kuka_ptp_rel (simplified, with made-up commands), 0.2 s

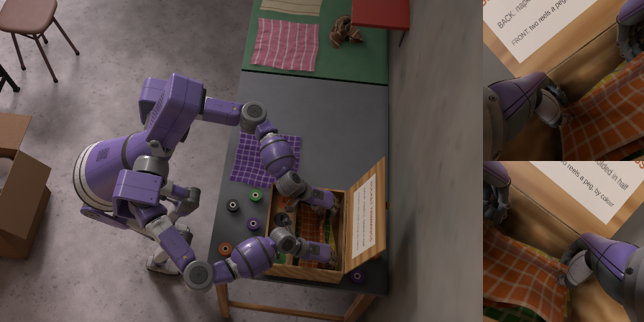R joints 115 50 -80 88 46 -53 51, 708 -240 832, 25 0 -97, 97 0 25, 24, tips 15 27 124, 21 66 125, 4 66 125, -13 67 122. L joints 120 6 -88 69 36 -69 73, 708 -66 831, 24 -1 -97, -97 0 -24, 25, tips 15 -27 125, 21 -67 126, 4 -67 125, -13 -66 122. Torso joints 267. Base. Camera 524 -868 2583, -7 49 -87, 99 14 -1

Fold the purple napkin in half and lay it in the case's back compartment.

R: PTP_REL {A1 0.99, A2 -0.29, A3 0.25, A4 -0.43, A5 1.80, A6 -1.29, A7 -1.42}
L: PTP_REL {A1 0.66, A2 -0.15, A3 0.61, A4 -0.30, A5 1.14, A6 -0.62, A7 -1.05}
L: GRIP(25.0)
